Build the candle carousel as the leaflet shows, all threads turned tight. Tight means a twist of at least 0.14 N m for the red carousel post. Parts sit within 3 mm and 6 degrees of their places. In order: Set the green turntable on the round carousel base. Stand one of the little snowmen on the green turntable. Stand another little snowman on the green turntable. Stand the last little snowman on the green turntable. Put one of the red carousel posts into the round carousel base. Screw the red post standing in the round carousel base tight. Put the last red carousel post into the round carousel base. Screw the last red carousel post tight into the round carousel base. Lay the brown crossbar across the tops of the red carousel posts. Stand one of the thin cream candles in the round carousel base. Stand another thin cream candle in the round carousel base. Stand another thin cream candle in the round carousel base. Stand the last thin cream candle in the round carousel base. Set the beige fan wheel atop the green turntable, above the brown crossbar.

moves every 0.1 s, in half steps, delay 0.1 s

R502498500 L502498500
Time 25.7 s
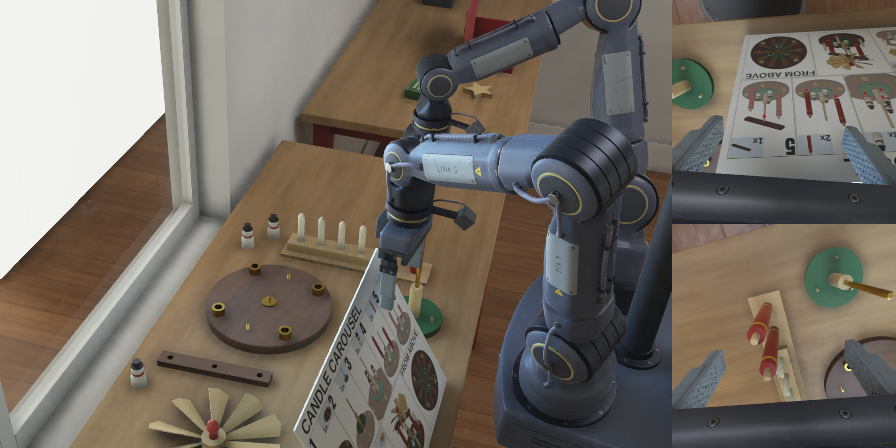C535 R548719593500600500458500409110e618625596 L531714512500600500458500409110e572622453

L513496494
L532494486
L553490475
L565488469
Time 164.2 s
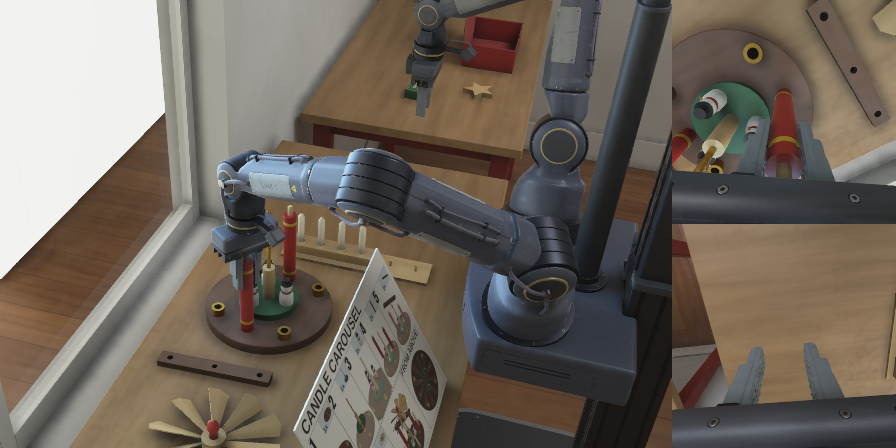C535 R554718673500600500470500404036e617623643 L466746549500600500415500448024e517658497

L502498500500546498500e492516492
L502498500500538498500
L502498500500536498500
L502498500500534498500
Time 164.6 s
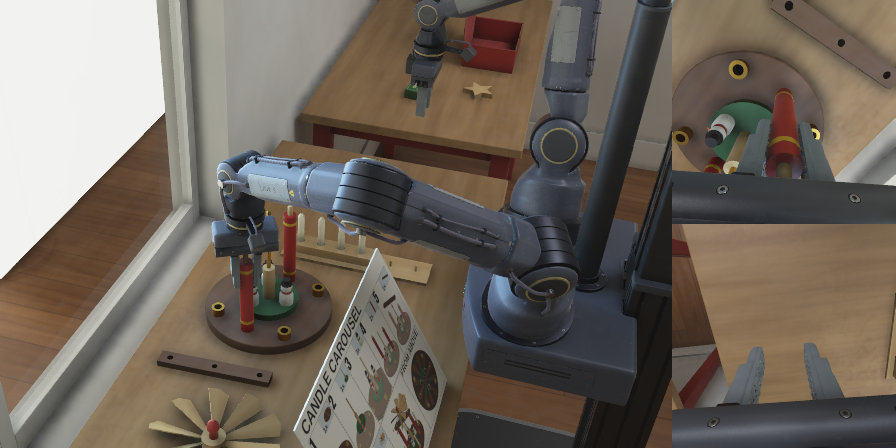C535 R554718673500600500470500404036e617623643 L466746549500600500402500480024e516660495

L502498500500550498500
L502498500500580498500
L502498500500600498500e490526488
L502498500500610498500
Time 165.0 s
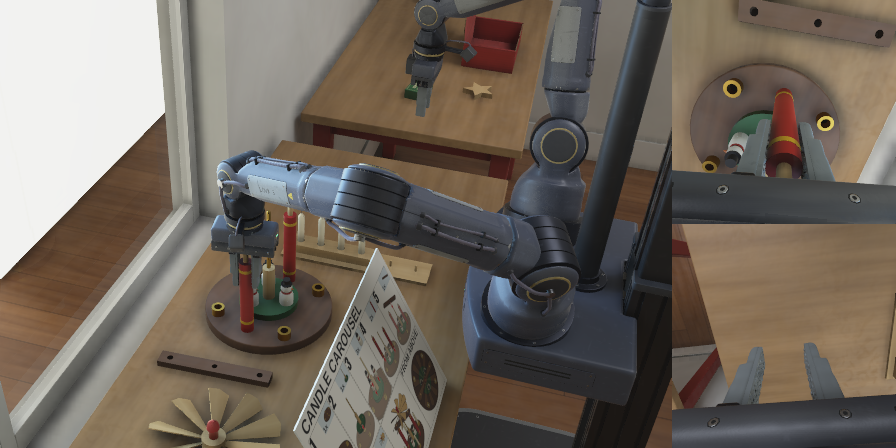C535 R554718673500600500470500404036e617623643 L466746549500600500403500525024e515662494

L502498498500610498500
L502498500500610500500
L502498500500610500500e492524490
L502498500500608500500
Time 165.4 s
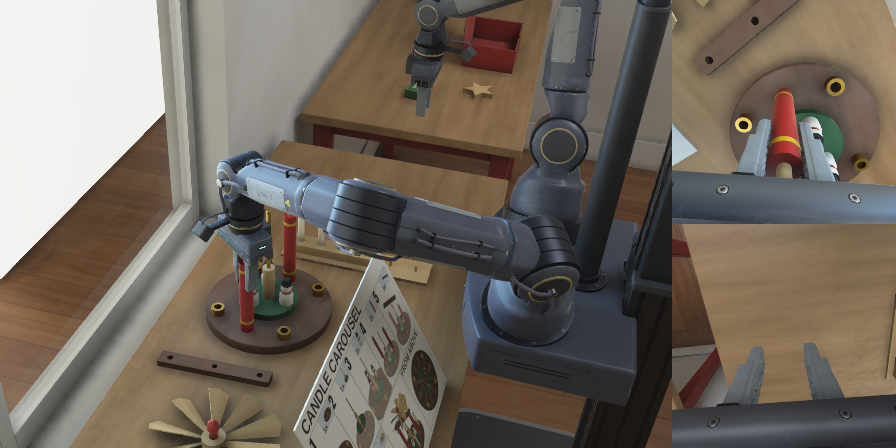C535 R554718673500600500470500404036e617623643 L466746549500600500449500586024e514666491

L502498500500610500500
L502498500500612500500
L502500500500612500500e494524490
L502500500500610500500
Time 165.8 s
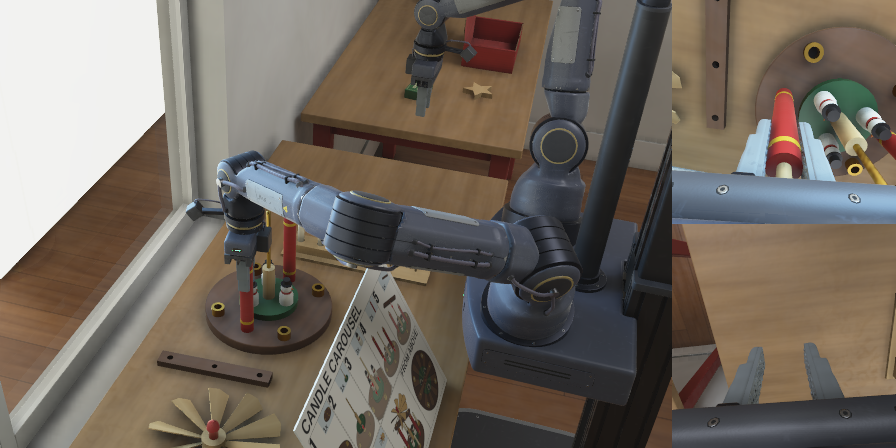C535 R554718673500600500470500404036e617623643 L466746549500600500525500597024e513670489

L502498500500586500500
L502498500500544500500
hold
hold
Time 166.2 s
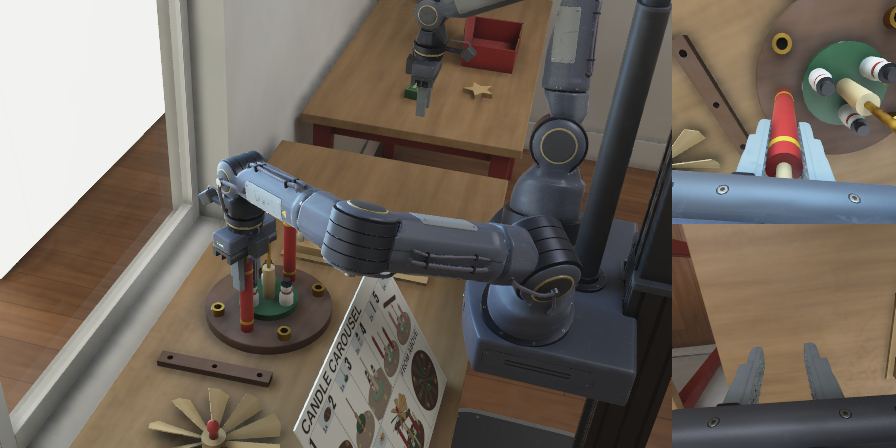C535 R554718673500600500470500404036e617623643 L466746549500600500568500573024e512673488

hold
L502498500500498500512
hold
hold
hold
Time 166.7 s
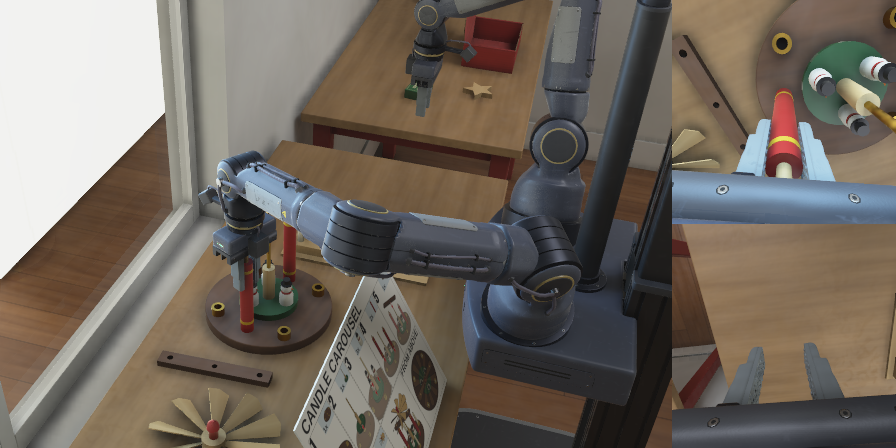C535 R554718673500600500470500404036e617623643 L466746549500600500568500574024e512673488

hold
hold
L502500498500478500500
L502500498500436500500e502496500
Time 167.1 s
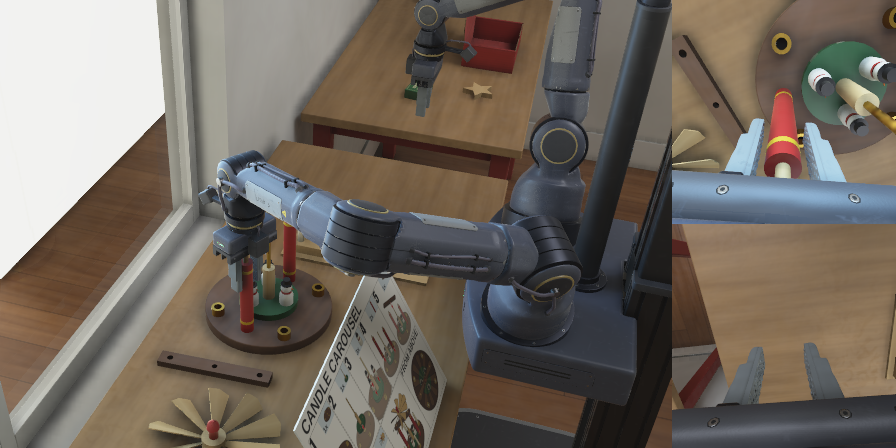C535 R554718673500600500470500404036e617623643 L466746549500600500567500574036e512673488

L502498498500404500500
L502498500500394500500
L502498500500394502500
L502498500500392502500e504484508
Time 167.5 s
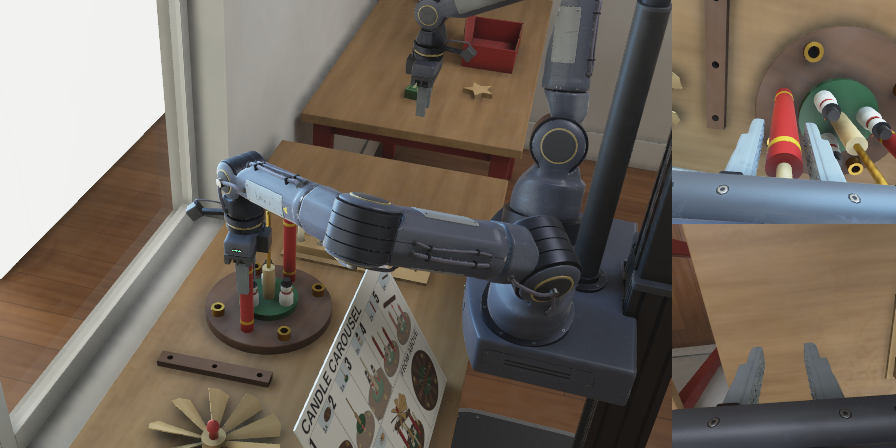C535 R554718673500600500470500404036e617623643 L466746549500600500507500600036e513671489

L502498498500390500500
L502498500500392500500
L502498500500394500500
L502500500500392500500e504484512
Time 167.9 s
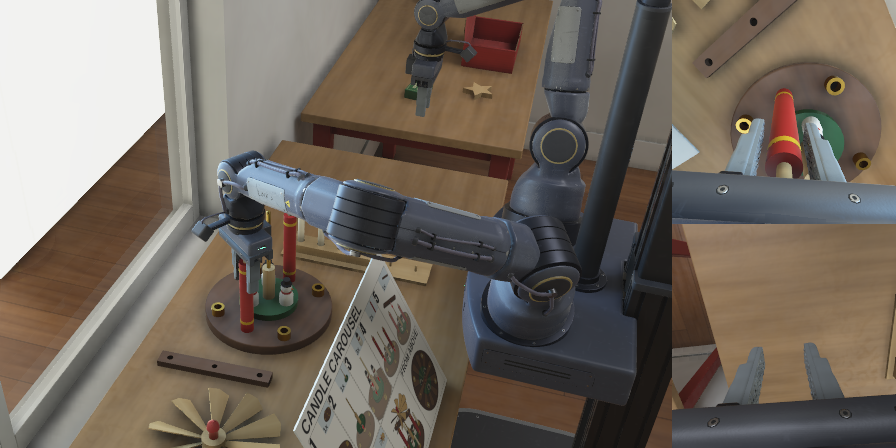C535 R554718673500600500470500404036e617623643 L466746549500600500435500576036e514667491

L502498498500392500500
L502498498500392500500
L502498500500390500500e504484514
L502498500500392500500
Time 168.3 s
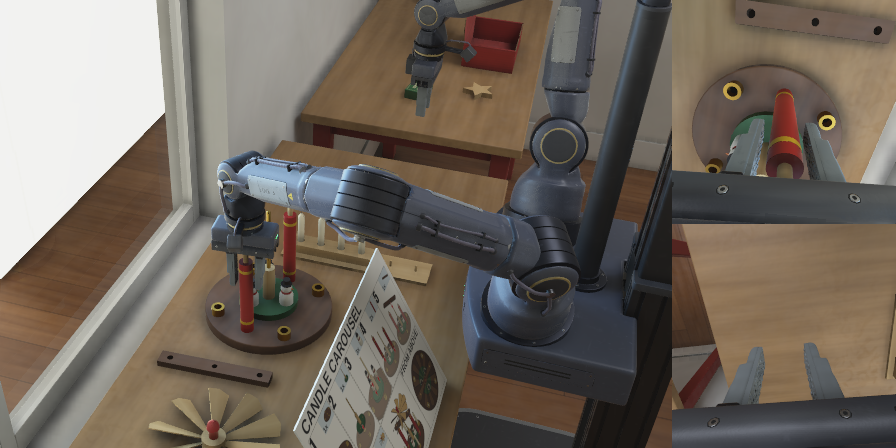C535 R554718673500600500470500404036e617623643 L466746549500600500400500509036e515662494

L502498498500392500500
L502498498498392500500
L502498500498392500500e504486518
L502498500500392500500
